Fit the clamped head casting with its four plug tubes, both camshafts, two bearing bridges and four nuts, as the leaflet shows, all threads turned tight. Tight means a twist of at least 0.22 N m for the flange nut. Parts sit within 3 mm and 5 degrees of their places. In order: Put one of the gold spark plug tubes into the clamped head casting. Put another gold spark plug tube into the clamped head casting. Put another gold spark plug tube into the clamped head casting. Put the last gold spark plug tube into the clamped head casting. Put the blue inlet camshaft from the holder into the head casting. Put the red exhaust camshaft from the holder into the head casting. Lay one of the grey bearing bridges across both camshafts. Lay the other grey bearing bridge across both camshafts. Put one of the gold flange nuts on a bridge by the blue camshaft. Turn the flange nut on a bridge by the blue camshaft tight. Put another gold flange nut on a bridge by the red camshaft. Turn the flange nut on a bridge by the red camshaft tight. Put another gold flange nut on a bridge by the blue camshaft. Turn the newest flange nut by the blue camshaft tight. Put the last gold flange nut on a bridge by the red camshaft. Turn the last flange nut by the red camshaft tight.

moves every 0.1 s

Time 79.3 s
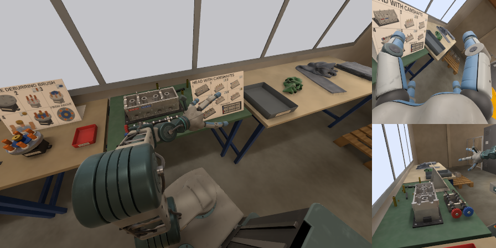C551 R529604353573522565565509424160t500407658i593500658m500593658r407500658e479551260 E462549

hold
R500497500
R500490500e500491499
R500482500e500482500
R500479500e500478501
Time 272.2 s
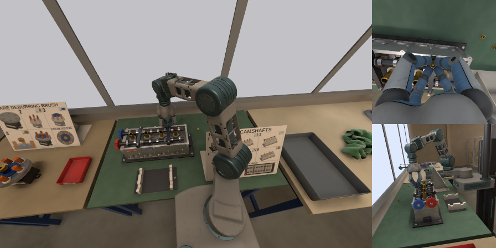C550 R474644371500600500584500446012t500480657i514500657m500512655r484500657e523558323 E494549

Rt500499500i501500499m500500499
Rt500501500m500498498
R500500500500495500500i500500499
R500499501500476500500
R500498501500456500500m500497498
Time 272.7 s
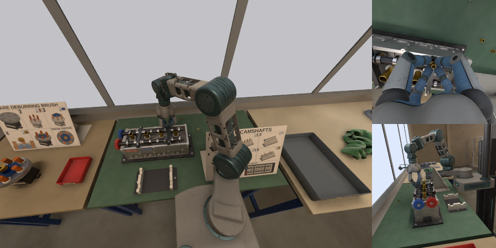C550 R473644371500600500591500459017t500478657i516500656m500514655r483500656e523559323 E494549

R500499500500446500500e504504501
R500500500500444500500
R500500500500444500500m500496498
R499500500500444500500
R499500500500444500500m500496499
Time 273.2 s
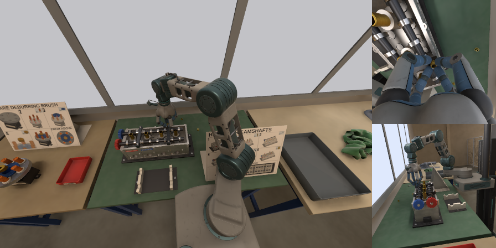C550 R473644371500600501582500557016t500478657i516500656m500513654r483500656e525560323 E494549

R500500500500444500500
R499500499500444500500
R499500499500444500500
R499500499500444499500e501506501
R500500499500444499500
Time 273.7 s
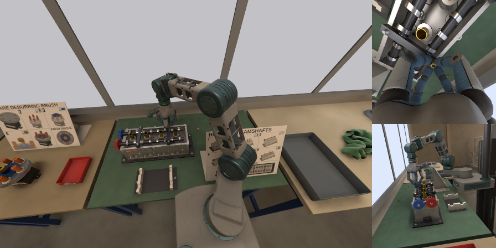C550 R473643371500600501501499600015t500478657i516500656m500513654r483500656e525561323 E494549

R501500499499444500500
R500500499499444500500i499500500
R500500499500445500500
R500500499500445500500m500496497
R501500499500444499500
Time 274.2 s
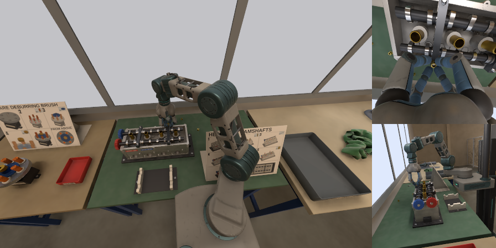C550 R473643371499600500409499542016t500478657i517500656m500513655r483500656e526562324 E494549

R501501499500444499500i499500500
R502501499500444500500m500495498
R502500500500445500500
R502500500500445500500
R502500501500444499500
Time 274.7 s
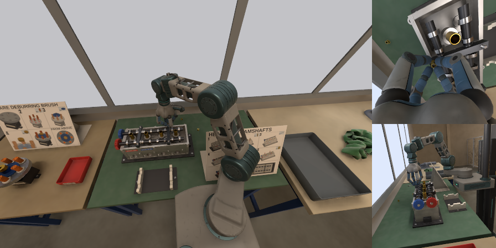C550 R473643371499600500419499441015t500478657i517500656m500513654r483500656e526562324 E494549

R502500501501444499500e502505499
R502501501500445500500
R503501501500445500500
R502502502500445500500t500505500i502500501m500504502r503500501
R501501502500445500500m500505503
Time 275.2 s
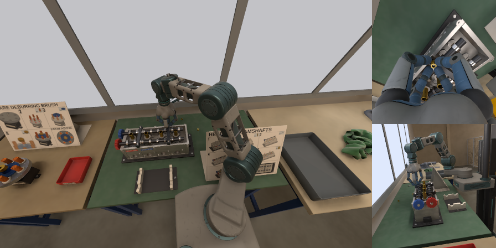C550 R473643371500600500501500400015t500479657i516500656m500513654r483500656e526564324 E494549

R501501502500448500500t500505500m500505503r503500501
R500500500500467500500t500505500m500503501r499500500
Rt500505500
Rt500505500r500500499
Rt500505497i492500497m500493497r510500496
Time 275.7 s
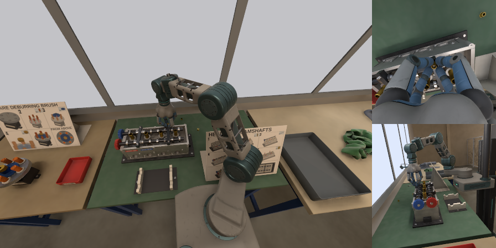C550 R473644371500600500557500418014t500486658i518500657m500519657r483500658e526564324 E494549

R500500500500504500500t500514491i478500488m500478488r524500487
R501500500500523500500t500523484i465500476m500465477r536500475
R501500500500544500500t500526481i464500471m500464472r539500469
R501499499500555500500t500522485i468500476m500467477r535500474
R501499499500557500500t500524483i465500472m500464472r538500470e502501499
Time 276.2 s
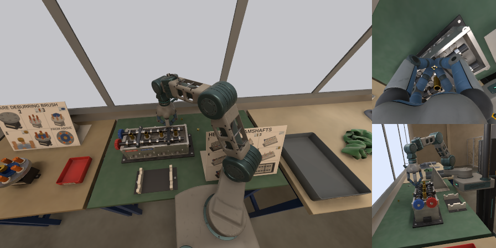C550 R473644371500600500506500400006t500489656i513500655m500514655r487500656e526563324 E494549

R500499499500556500500
R500499499500555500500
R500499499500556500500t500523484
R500499499500556500500
R500499500500556499500
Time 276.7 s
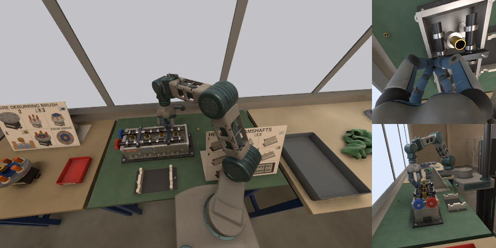C550 R473644371499600501416500445006t500488656i513500655m500514655r487500657e526562324 E494549

R500499500499556499500
R499499500499556500500
R499499501500556500500e499501501
R499498501500556500500
R500499501500556501500
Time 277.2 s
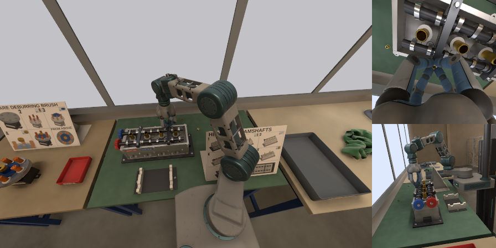C550 R473644371500600500411500546006t500488656i513500656m500514655r487500657e525562324 E494549

R500499501500556501500i465499472m500465473r539499468
R500499501500556500500
R500499501500556500500
R500499502500556501500
R500498502500556501500t500522485i465499472m500464472r538499469e502501501
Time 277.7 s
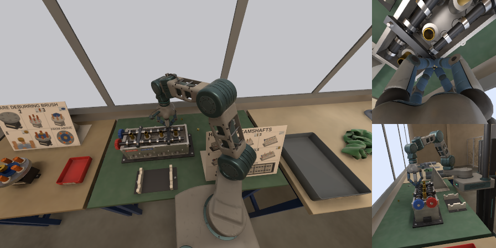C550 R473644371500600500496500600006t500488656i513500655m500514655r487500656e524560324 E494549

R500498502500556501500
R501498502501556501500
R501498501501556500500
R500499500500556500500i465499472m500466473r539499468
R498500499500556501500t500527483i466499473m500471477r539499467
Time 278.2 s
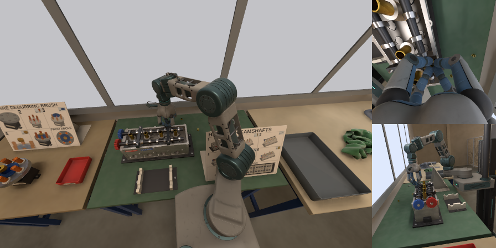C550 R474644371500600500585500553005t500482658i511500654m500506652r488500656e524560323 E494549

R497500498501556500500i469498476m500478483r536498470
R496501499501556500500t500523487i476498483m500487491r529498479
R496501500500556501500t500508496i492499495m500496498r511499494e500501501
R496501501500552501500t500499500i501500500m500502501r499500500
R496501502500532500500t500496500i503500500m500504501r497500500
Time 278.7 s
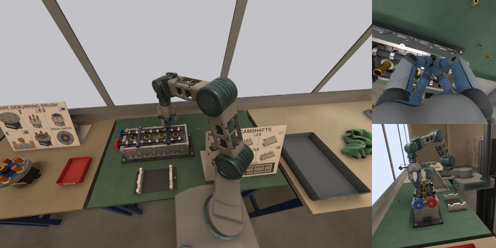C550 R474643371500600500589500455003t500481658i512500654m500504649r486500657e524559323 E494549

R496502502501512500500t500496500i504500500m500505501r497500499
hold
hold
R499501500m500502501r501500499
R500500500t500496500i505500501m500510504r493500500
R500500500i507500502m500517506r491500500
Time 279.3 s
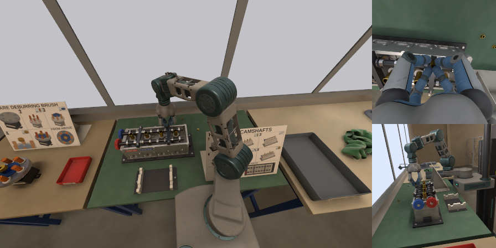C550 R473643371500600501584500445013t500477658i517500655m500509650r482500656e524559323 E494549

Ri508500503m500521508r491500501
Ri506500502m500515506r496500501
R500500500500496500500t500500499i504500501m500505503
R500500500500476500500m500499500
R499501500500455500500
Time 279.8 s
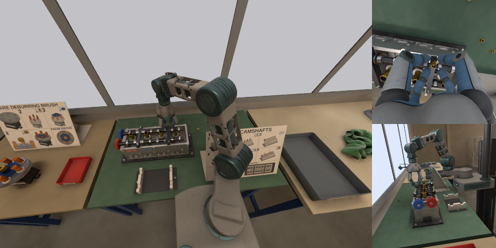C550 R473643371500600501591500459034t500474657i525500657m500527658r474500657e524559323 E494549

R500501500500446500500i501500500m500498500
R500500500500445500500
R500500500500444500500
R500500500500444500500
R500500500500444500500
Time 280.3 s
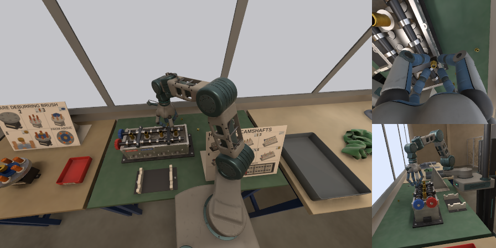C550 R473643371500600501582500557033t500474657i526500657m500526658r474500657e524559323 E494549

R500500500500444500500e502505502
R500500500500445499500
R501500500500445499500
R500500500500444500500
R500500500500444500500t500504500i496500500m500496500r504500500
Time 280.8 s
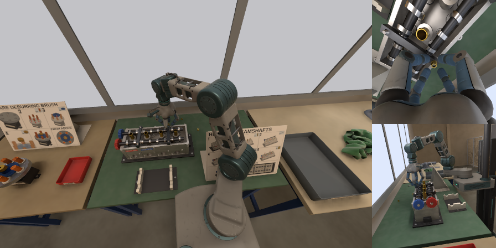C550 R473643371500600501491499600033t500474657i526500657m500526658r474500657e525561324 E494549

R500499500500444500500
R500500500500444500500t500502500i499500500m500499500r501500500
R500500500500445499500t500506498i490500496m500489496r510500496
R500500500500445499500t500500501i499500500m500498499r501500500e501505501
R500500500500444500500t500506497i490500496m500489495r510500496
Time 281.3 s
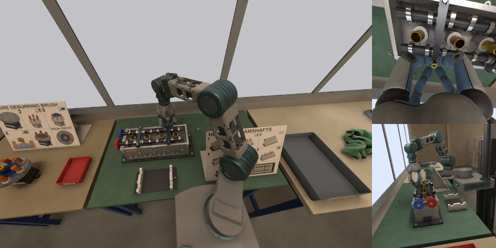C550 R473643371500600500409500541019t500480656i519500655m500518656r482500656e526562324 E494549

R501500500500444500500t500511495i484500492m500484492r516500492
R500500500500444500500t500499501i503500502m500504502r497500502
R500500500500445499500t500495503m500507503
R501500500500445500500t500493504i508500504m500509504r489500505
R500500500500444500500t500497501i505500502r494500502
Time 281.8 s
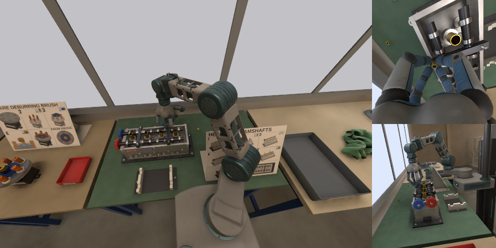C550 R473643371500600500419500442022t500479657i520500657m500521657r480500657e526563324 E494549

R500500500500444500500i502500500m500502500r498500500
R500500499500444500500i500500499m500499500
R500501500501444500500i499500500r501500500
R500501500501444500500t500505500i495500500m500494500r505500500e501503499
R500501499500444500500
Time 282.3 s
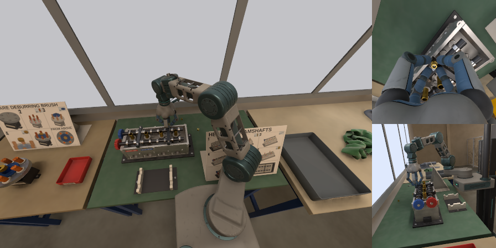C550 R473644371500600500511500401022t500479658i521500658m500520658r479500658e526563324 E494549

R500501500500448500500t500505500i495500500m500495500r505500500
R500500501500468500500t500505500i495500500m500495500r505500500
R500500500500489500500t500505500i495500500m500495500r505500500
Rt500506500i495500500m500501500r505500500
Rt500500499i497500500r501500500
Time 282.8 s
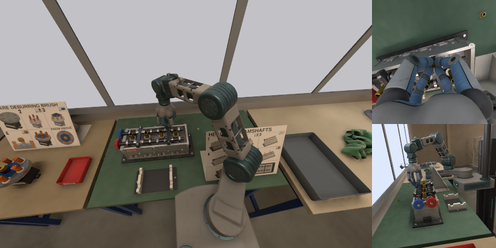C550 R473643371500600500558500418011t500485659i515500658m500515658r485500658e526564324 E494549

R500501500500504500500t500512493i484500491m500482490r516500491
R500501500500524500500t500522486i470500478m500466478r531500478
R500501500500545500500t500529480i460500467m500458467r541500466
R500500500500554500500r540500467e501501500
R500500500500555500500i462500469m500460469
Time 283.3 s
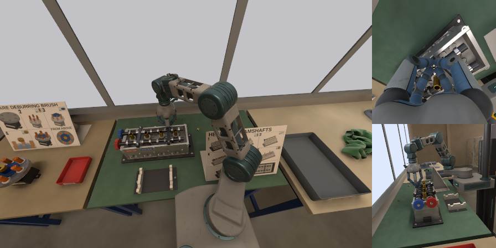C550 R473644371500600500516500401007t500487657i512500657m500513657r487500657e526564324 E494549

R500500500501556500500t500526482
R500500500500556500500
R500500501500556500500
R500500501500556500500
R500500501500556500500
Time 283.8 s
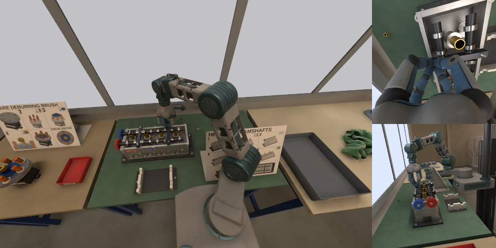C550 R473644371499600500416500445007t500487657i512500657m500513657r487500657e526562324 E494549

R500500501500556500500e499500500
R500500501500556500500
R500500501500556500500
R500500501500557500500
R500500501500557500500
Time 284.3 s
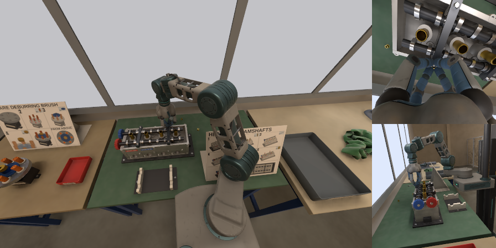C550 R473644371500600500407500536007t500487656i512500657m500514657r486500657e525561324 E494549

R500500501500556500500e499501501
R501500501500556500500
R501500501500556500500
R501499501500556501500
R501499501500556501500
